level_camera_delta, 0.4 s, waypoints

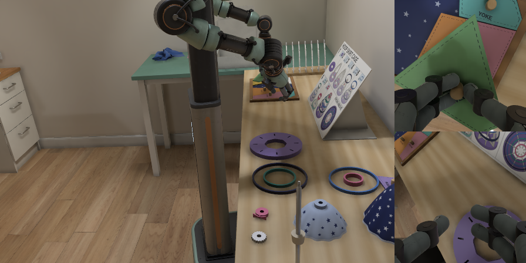R 239 485 1288, 20 77 61, 71 31 -63, 23, tips 0 -21 146, 12 19 147, -12 19 147. L 275 573 1809, -1 100 -1, 17 -1 -99, 4, tips 0 11 146, 12 -9 147, -12 -12 147. Base. Camera 1469, -4 43 90, 100 10 0

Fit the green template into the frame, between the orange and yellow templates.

R500500499500500500501t500500500i500501500m500501500 L516521564500554500496t500497499i500501500m500505498 B500500500
